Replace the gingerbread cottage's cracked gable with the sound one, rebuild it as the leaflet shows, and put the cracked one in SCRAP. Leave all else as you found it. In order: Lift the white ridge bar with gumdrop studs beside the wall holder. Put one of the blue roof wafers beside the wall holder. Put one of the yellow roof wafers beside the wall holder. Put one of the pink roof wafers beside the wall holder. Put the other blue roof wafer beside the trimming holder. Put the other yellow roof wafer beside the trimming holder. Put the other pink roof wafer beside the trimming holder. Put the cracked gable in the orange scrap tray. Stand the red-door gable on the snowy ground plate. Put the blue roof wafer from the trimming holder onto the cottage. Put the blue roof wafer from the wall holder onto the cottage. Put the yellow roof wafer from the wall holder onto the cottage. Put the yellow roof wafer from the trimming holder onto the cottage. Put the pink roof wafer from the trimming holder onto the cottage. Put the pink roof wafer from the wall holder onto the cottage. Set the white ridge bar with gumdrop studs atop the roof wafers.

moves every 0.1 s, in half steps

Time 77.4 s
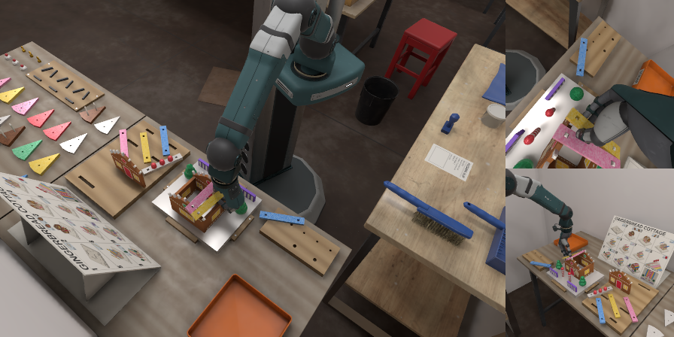C552 R493707384458579544559561447021t515527625i521562625m505562625e530600439

Rt501509498i500493499
Rt501516496i499489498m500498498
Rt502520494i499487496m500496497
Rt501519495m500495498
R500500500i500487496m500495498
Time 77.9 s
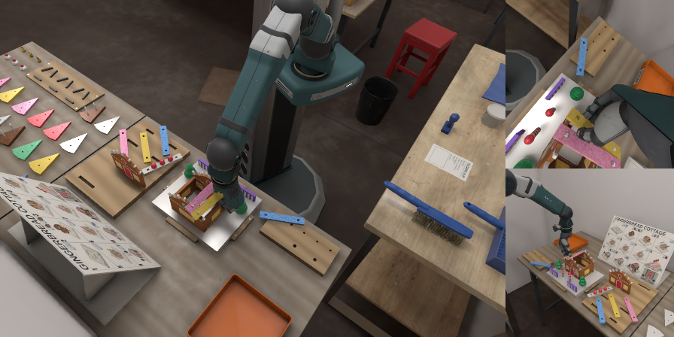C552 R493707384458579544559561447017t515529624i521561626m504562625e530600439

hold
hold
R498498502500494500500
R497494504500490500500
R499494504498488500500
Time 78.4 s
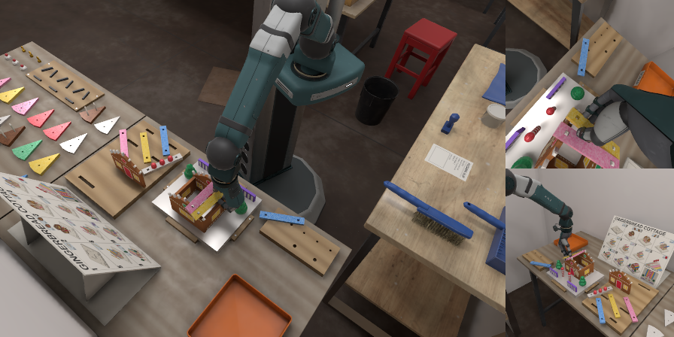C552 R492706384456579542561561450017t515529624i522561626m504562625e531600440

R502494502496490501500
R504494501493492503500
R504492499493492503500
R509484495
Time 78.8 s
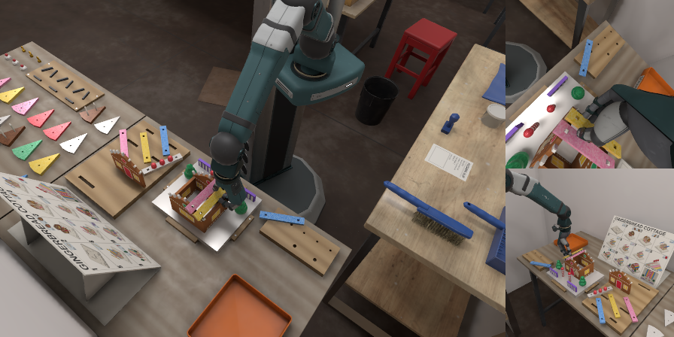C552 R493705384452580536563560451017t515529624i522560626m504562625e532597441

R513480492
R509484493
hold
hold
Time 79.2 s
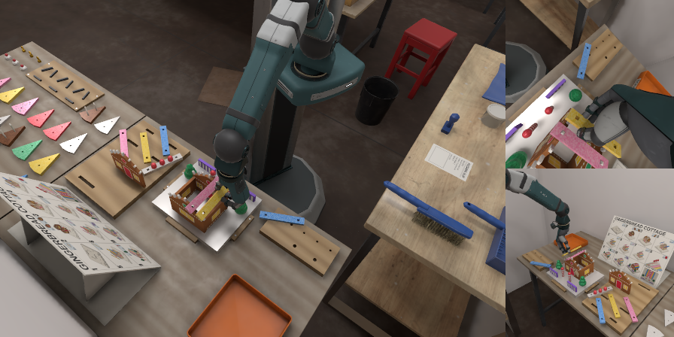C552 R494702383452580536564560452017t515529624i522560626m504562625e533596442

Rt503518495i498487495
R504500499500502500500
R515504496496506501500
R532510490492514503500
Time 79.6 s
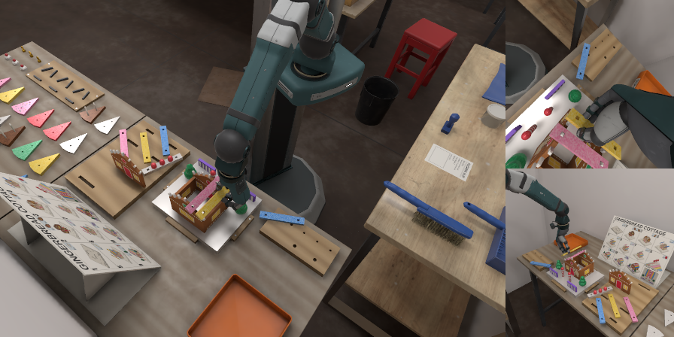C552 R495702382452580536562560450017t515529624i520560626m504562625e534595442

R549514485485522504500
R561518481481526505500
R570518480479528503500
R572518478478530501500
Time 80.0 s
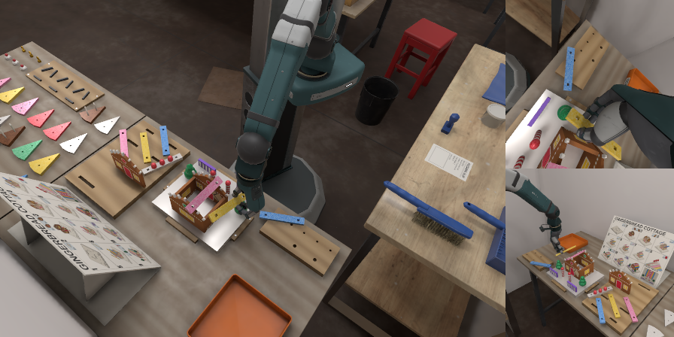C552 R507706379456583534550554433017t515529625i520560626m504562625e540592443

R570518478478530499500
R570520478476530497500
R572520478477528495500
R572518478477528493500
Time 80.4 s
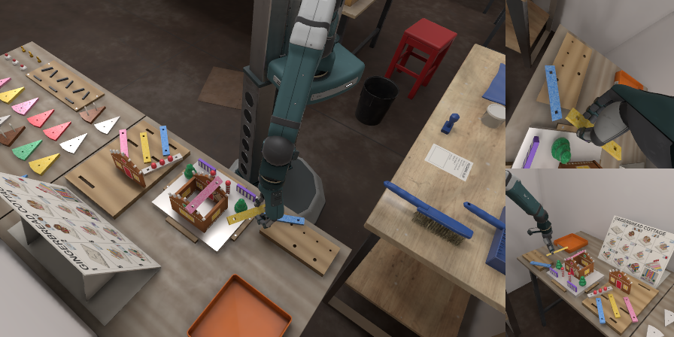C552 R520710374463588530536543417017t515529625i520560626m504562625e546590443

R570518478477528491500
R570518480475526488500
R570518480476526486500
R567518482478526485500
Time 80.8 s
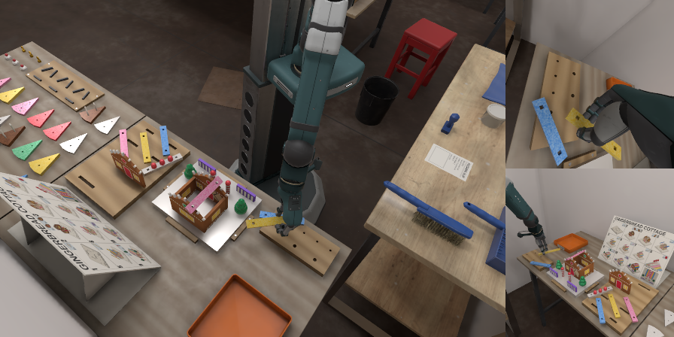C552 R537714369476595519518523404017t515529625i520560626m504562625e551590442

R567520482478524483500
R565520481476524482500
R565520481477522480500
R563522483481520481500
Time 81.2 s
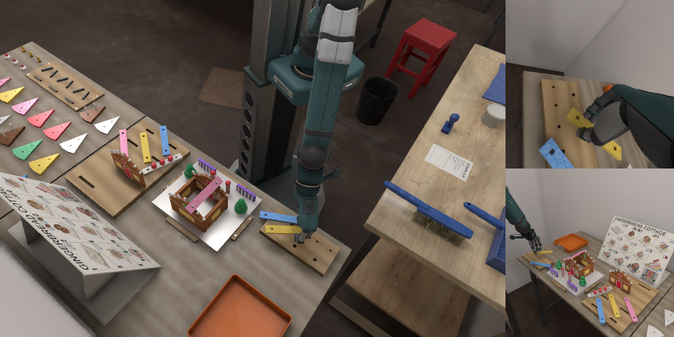C552 R551719364491599506502506400017t515529625i520560626m504562625e556592439

R546530489486516484500
R529540494490510488500i500486495m500496499
R514538498
R506528499t502513496i500489496m500497499
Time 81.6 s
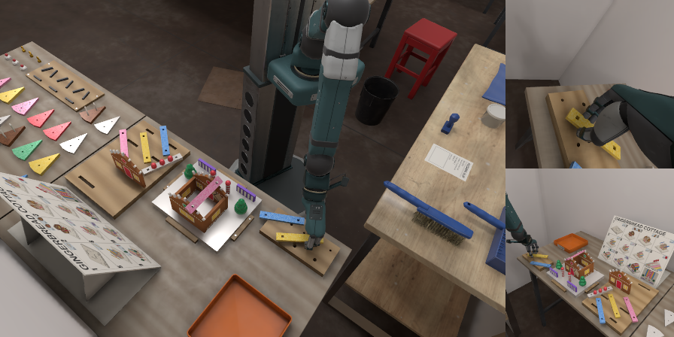C552 R558726362500600499494499400017t515529625i521560626m504562625e558597434

Rt501505499i499496499m500499499
R500504500t500499500i499501500m500501500
Rt500497500i499504500m500503500
Rt500495500i500505500m500505500
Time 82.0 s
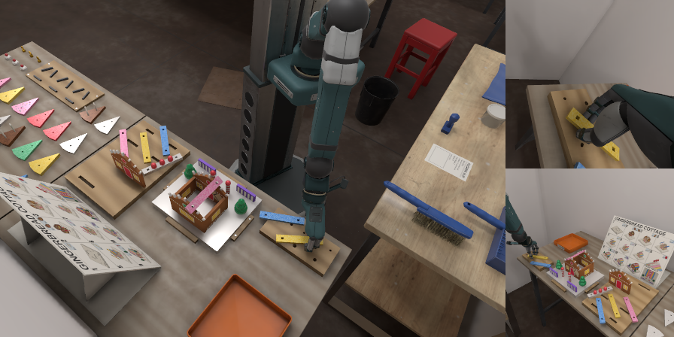C552 R558728362500600498494498400021t515526625i520562626m504563625e558598433

Rt500494500i500510499m500507500
Rt500498500i501507500m500505500
Ri501504500
Rt500502500
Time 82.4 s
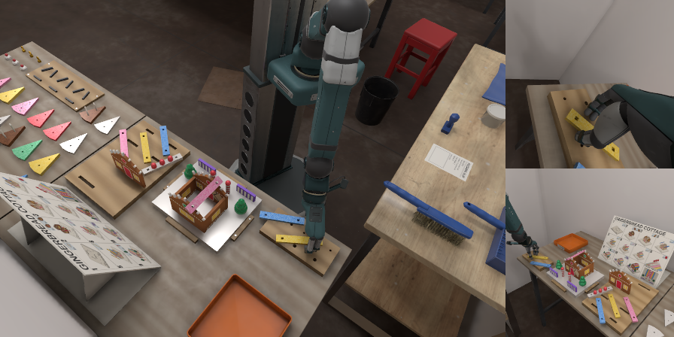C552 R558728362500600498494498400032t515523625i521570626m504570625e558598433

Ri500499500
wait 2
R498480502
R492462503504498503500
R471458506509490509500
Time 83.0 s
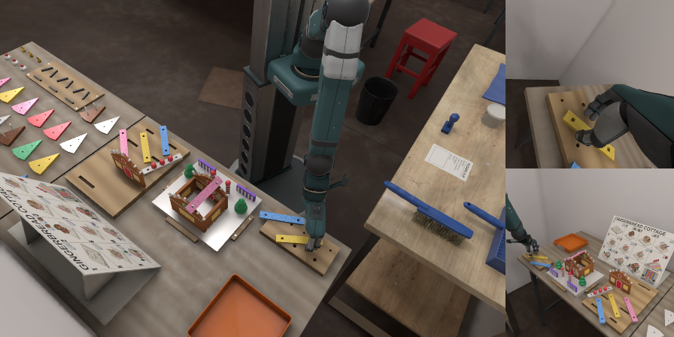C552 R558725362500600498494498400031t515524625i521570626m504570625e558595436

R450466511516484516500
R437472513519480519500
R431476514521478519500
R429478516521478519500
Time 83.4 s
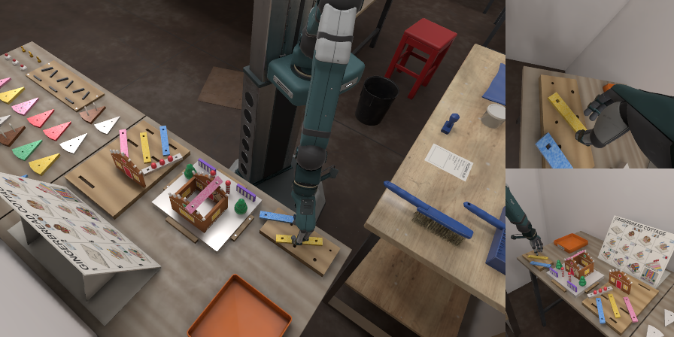C552 R545718366485598511508512401031t515524625i521570626m504570625e554591440

R429480516522478517500
R427480516522476515500
R425478515522474513500
R425478517523474511500
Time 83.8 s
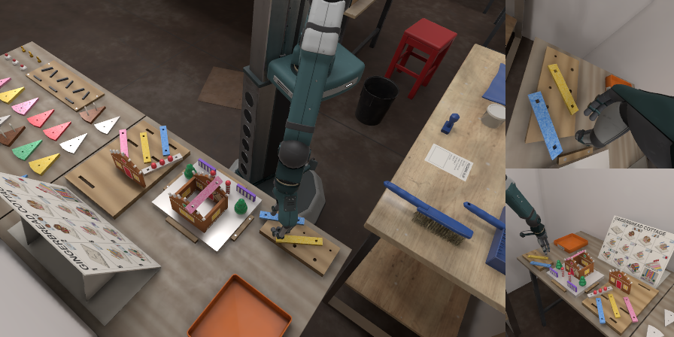C552 R532714369473594521521527406031t515524625i521570626m504570625e549590442

R427478518523474509500
R425478517523474507500
R422478519523474505500
R422478519522472503500
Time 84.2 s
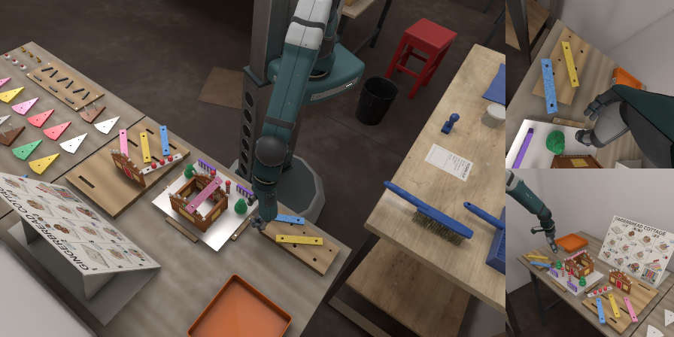C552 R516709373462588530536544418031t515524625i521570626m504570625e543591442

R422478519522472501500
R422478519522472499500
R424478519521470497500
R426478520519472497500
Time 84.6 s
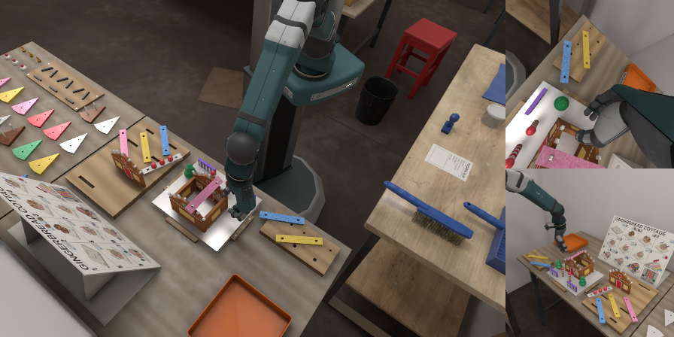C552 R498703378454582535553557438031t515524625i521570626m504570625e535595442

R433480518517476494500
R448486513513480496500
R466492509509486495500
R483494504
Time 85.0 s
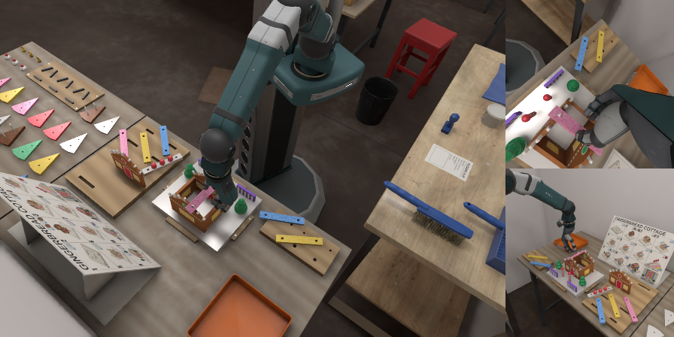C552 R486700381452580536564560452031t515524625i521570626m504570625e530599441

R496498501
hold
hold
R493512505
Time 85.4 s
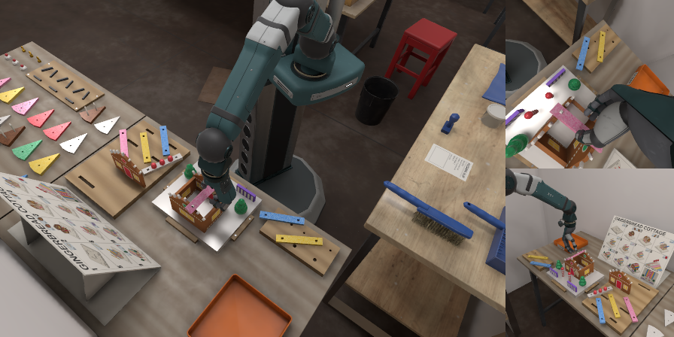C552 R486700381452580536564560453031t515524625i521570626m504570625e529599441

R486524510
R486524510
R489516506
R495508503
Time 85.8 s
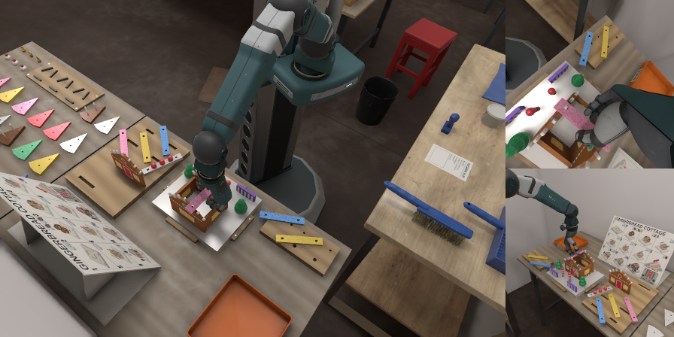C552 R483704383452580536564560453031t515524625i521570626m504570625e527601440

hold
hold
Rt500506500i500494500m500495500
hold
Rt500506500i500494500m500495500
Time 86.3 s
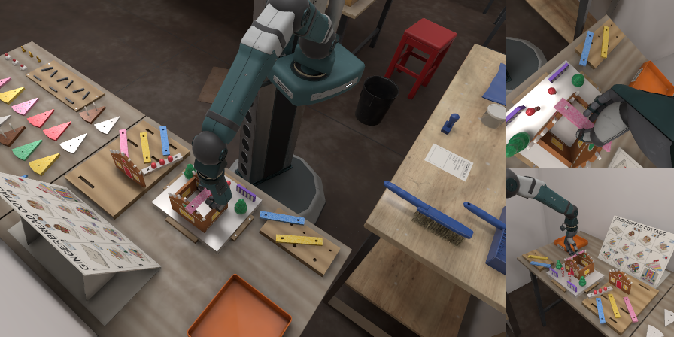C552 R483704383452580536564560453023t515528625i521565626m504566625e527601440

Rt500503500i500494500m500495500
Rt500500499i500494499m500495500
Rt500503499i500497499m500500499
Rt501511497i500495498m500500499
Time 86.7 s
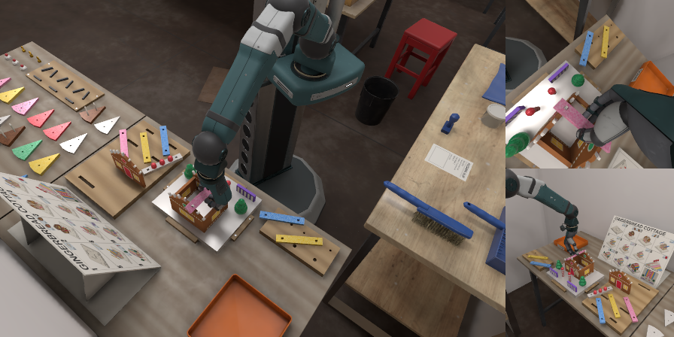C552 R483704383452580536564560453020t515527625i521562626m504562625e527601440

Rt502518495i500492497m500498498
Rt502520494i499489496m500495498
Ri499488496
R500500500500498500500t501517495
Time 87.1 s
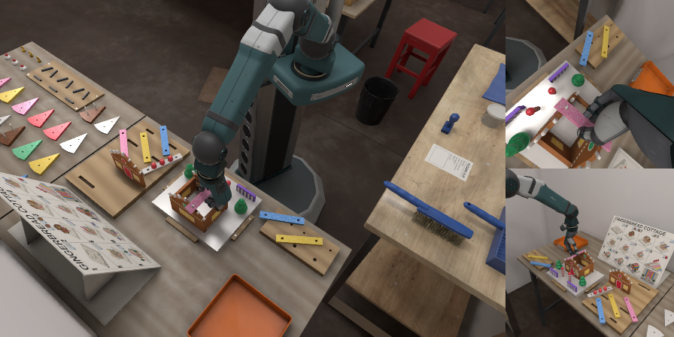C552 R483704383452580536564560453018t515530624i521562625m504563625e527601440

hold
hold
R502496498
R507490497
